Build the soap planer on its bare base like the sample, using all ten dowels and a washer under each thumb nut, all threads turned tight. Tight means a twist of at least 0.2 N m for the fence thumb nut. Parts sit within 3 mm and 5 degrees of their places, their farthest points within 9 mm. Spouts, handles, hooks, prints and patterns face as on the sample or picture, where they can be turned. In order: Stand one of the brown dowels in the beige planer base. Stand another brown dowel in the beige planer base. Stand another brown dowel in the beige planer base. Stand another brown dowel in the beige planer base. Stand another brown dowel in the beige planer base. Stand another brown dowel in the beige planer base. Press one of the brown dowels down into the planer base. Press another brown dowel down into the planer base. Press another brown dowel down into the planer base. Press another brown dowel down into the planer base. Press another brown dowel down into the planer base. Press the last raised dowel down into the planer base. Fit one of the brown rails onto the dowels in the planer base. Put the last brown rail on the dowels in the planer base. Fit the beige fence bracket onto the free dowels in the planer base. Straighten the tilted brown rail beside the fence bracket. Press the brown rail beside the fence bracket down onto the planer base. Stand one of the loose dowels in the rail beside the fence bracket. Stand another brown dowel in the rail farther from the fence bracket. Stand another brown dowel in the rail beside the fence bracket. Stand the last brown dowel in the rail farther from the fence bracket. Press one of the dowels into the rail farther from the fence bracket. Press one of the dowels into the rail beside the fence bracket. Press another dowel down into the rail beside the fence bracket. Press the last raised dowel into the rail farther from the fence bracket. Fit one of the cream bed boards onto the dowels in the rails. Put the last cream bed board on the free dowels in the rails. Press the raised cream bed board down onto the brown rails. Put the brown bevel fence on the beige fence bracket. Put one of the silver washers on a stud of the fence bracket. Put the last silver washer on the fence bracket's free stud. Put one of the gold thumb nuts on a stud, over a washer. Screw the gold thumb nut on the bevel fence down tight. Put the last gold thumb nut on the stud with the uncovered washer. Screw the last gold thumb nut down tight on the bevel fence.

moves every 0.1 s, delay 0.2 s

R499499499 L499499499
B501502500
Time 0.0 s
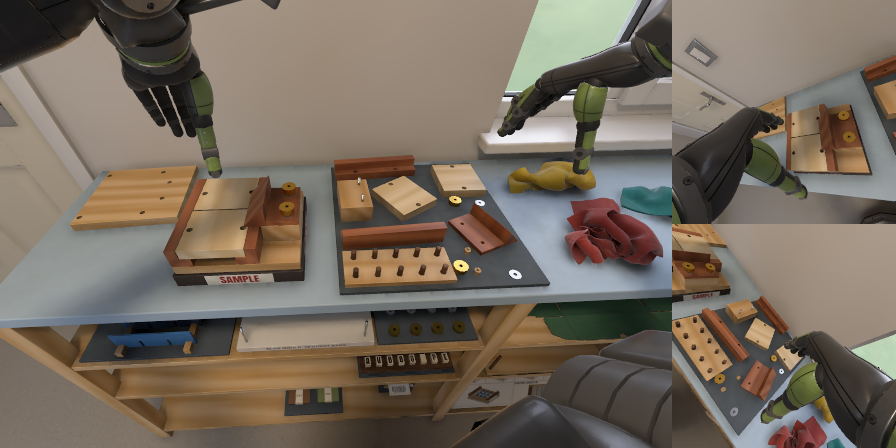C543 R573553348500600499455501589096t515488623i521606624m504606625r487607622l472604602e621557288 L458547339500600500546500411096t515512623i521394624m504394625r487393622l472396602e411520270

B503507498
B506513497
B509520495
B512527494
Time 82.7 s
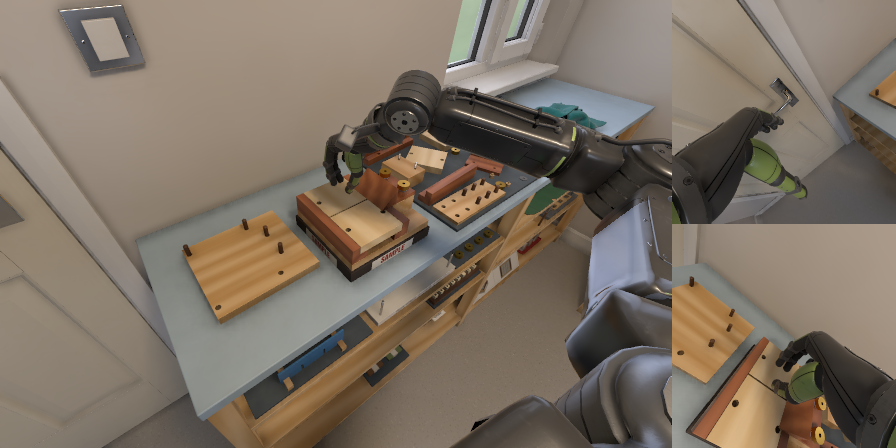C543 R509586375496600505444493582020t515530624i524564625m506564625r490540566l479539560e596553322 L376547295500600500546500411096t515512623i521394624m504394625r487393622l472396602e372539209

R547497520500531500500
R547501520500531500500
R547505520499530499500e503499496
R547509520500530499500e502499499
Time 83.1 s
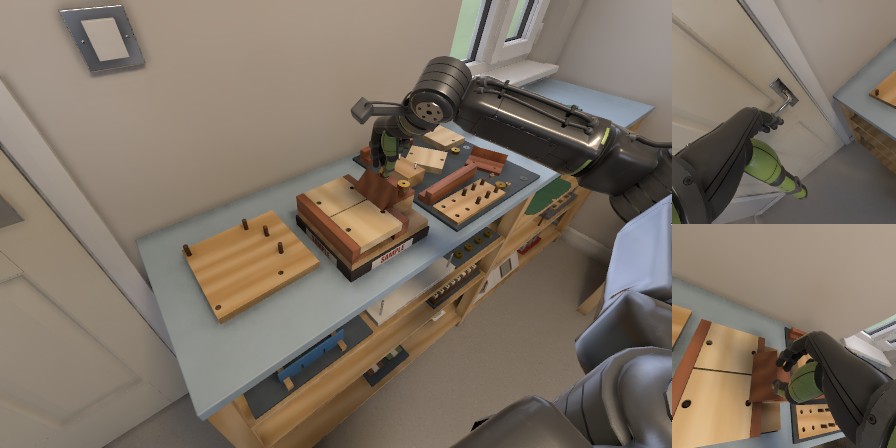C543 R532584385499600506493494600020t515530624i524564625m506564625r490540566l479539560e599553319 L376547295500600500546500411096t515512623i521394624m504394625r487393622l472396602e372539210

R547514520500531499500e501502500
R546519519500530500500e498504502
R544521519500529500500e496503504
R544523519501529499500
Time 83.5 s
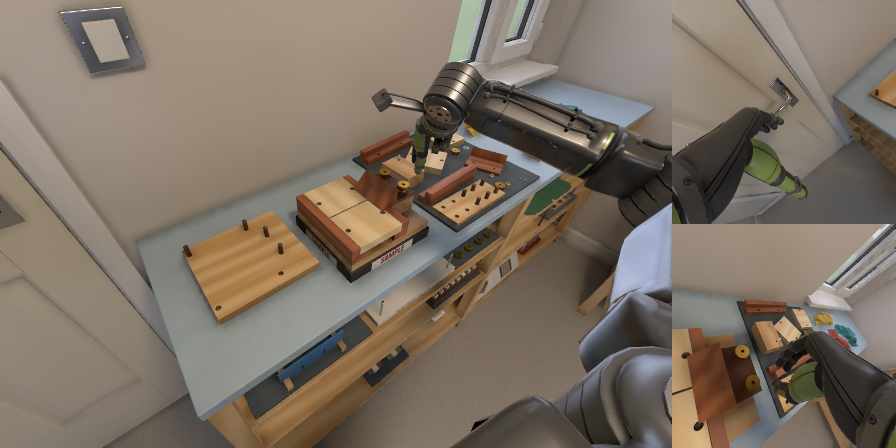C543 R550589393502600505532494594020t515530624i524564625m506564625r490540566l479539560e600553318 L376548295500600500546500411096t515512623i521394624m504394625r487393622l472396602e372539209

R544524519501529499500
R543524519500528499500
R539522517500526500500
R534520514500523500500
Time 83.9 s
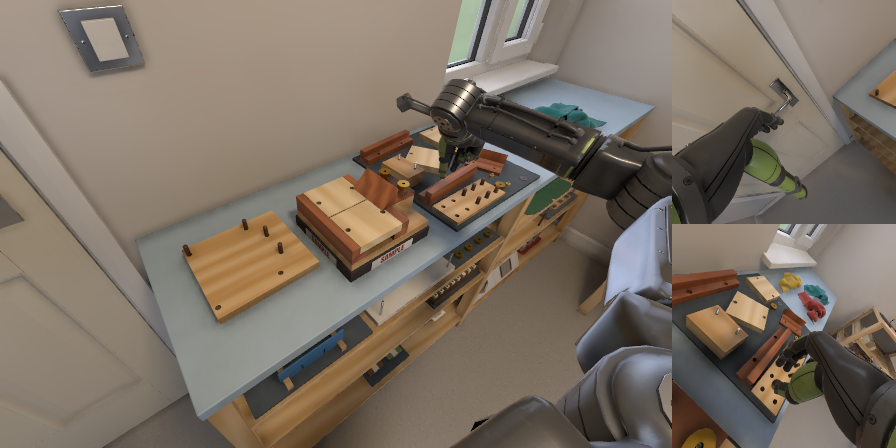C543 R569600402505600504569494572020t515530624i524564625m506564625r490540566l479539560e596556321 L376547295500600500546500411096t515512623i521394624m504394625r487393622l472396602e372539209

R525518510501517499500
R516516507501511499500
R508512503
R502507500500502500500
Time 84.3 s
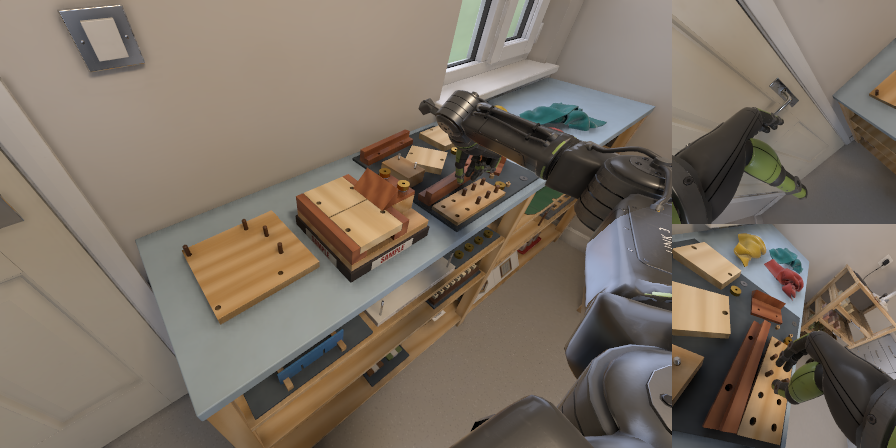C543 R583610408506600502588494546020t515530624i524564625m506564625r490540566l479539560e591559325 L376547295500600500546500411096t515512623i521394624m504394625r487393622l472396602e372539209

hold
hold
R500499499
hold
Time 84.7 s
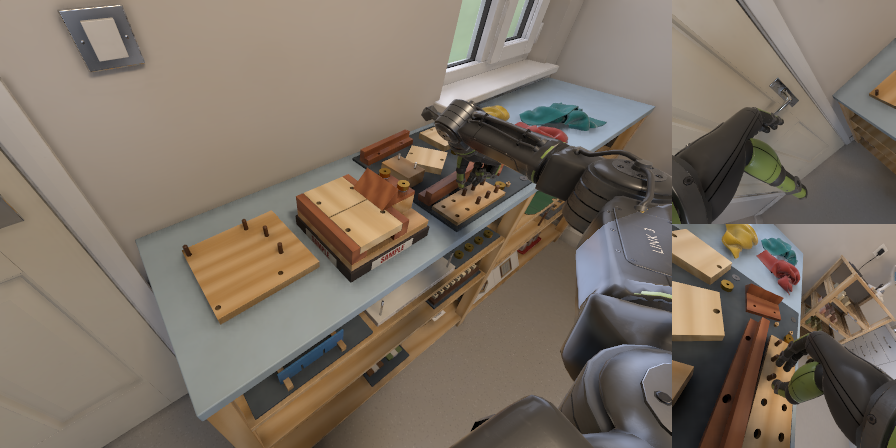C543 R584612408506600502589494545020t515530624i524564625m506564625r490540566l479539560e590560325 L376547295500600500546500411096t515512623i521394624m504394625r487393622l472396602e372539209

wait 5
R500500499
R499503499
R499506499500499500500
R500507499
R500507498
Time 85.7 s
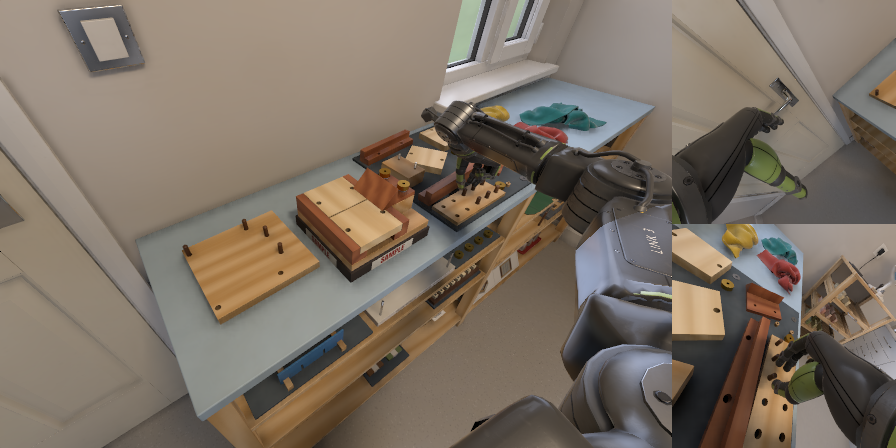C543 R583614408506600502589494545020t515530624i524564625m506564625r490540566l479539560e590561325 L376547295500600500546500411096t515512623i521394624m504394625r487393622l472396602e372539209

R500507498
R500505499
R500502500
R500500499
